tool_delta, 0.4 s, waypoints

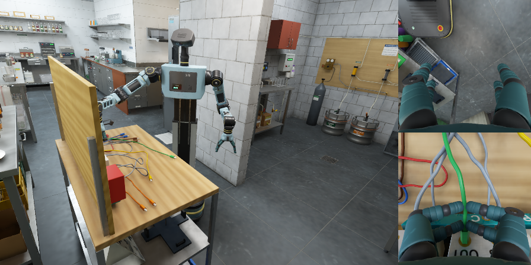R -557 590 1162, 3 100 2, 62 0 -79, 1, tips 19 -8 109, 19 9 109, -19 9 108, -19 -8 109. L 230 705 1376, 0 100 0, 100 0 -6, 112, tips 19 66 131, 19 -66 131, -19 -66 131, -19 66 131. Base. Camera 1540, 2 39 92, 100 -5 0

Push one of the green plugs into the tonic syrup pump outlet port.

R503502499500500500536t500479501i500521502m500520502r500479502 L500501500500500500500t500500500r500500500 B500500500
